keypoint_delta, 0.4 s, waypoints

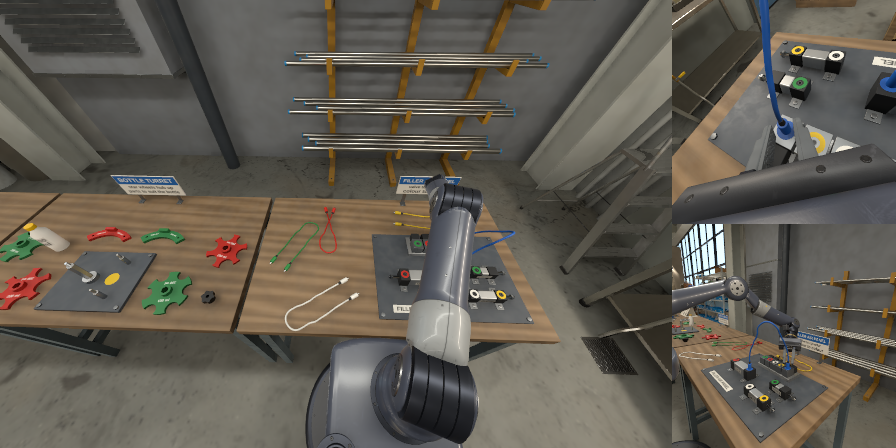R 476 685 504, 47 63 -61, -79 -1 -62, 26. Base. Head 4 50. Camera 767, 0 77 64, 100 0 0

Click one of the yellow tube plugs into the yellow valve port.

R473388538438566556450552545 B500500500
